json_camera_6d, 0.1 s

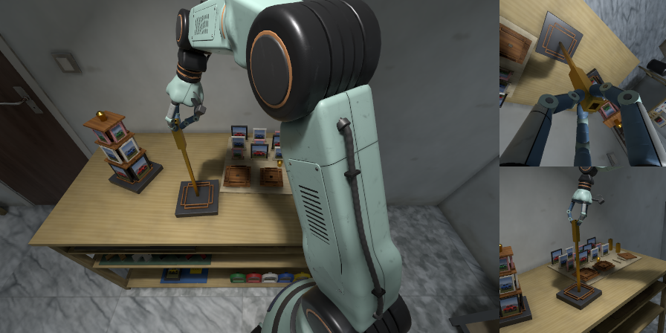R -207 -126 620, -36 66 66, -93 -20 -31, 13, tips 0 -5 145, 17 10 146, -16 9 146. Base. Head -34 47. Camera 764, 0 -68 -74
{"arm": {"position": [-0.207, -0.126, 0.620], "rotation": [0.066, 0.726, -0.684, -0.930, -0.204, -0.306], "gripper": 0.013, "thumb": [0.000, -0.005, 0.145], "index": [0.017, 0.010, 0.146], "middle": [-0.016, 0.009, 0.146]}, "base": [0.000, 0.000, 0.000], "head": [-0.593, 0.826]}

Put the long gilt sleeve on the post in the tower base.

{"arm": {"position": [-0.208, -0.118, 0.630], "rotation": [0.057, 0.727, -0.685, -0.930, -0.210, -0.301], "gripper": 0.000, "thumb": [0.000, -0.001, 0.143], "index": [-0.007, 0.003, 0.133], "middle": [0.008, 0.003, 0.133]}, "base": [0.000, 0.000, 0.000], "head": [-0.592, 0.826]}
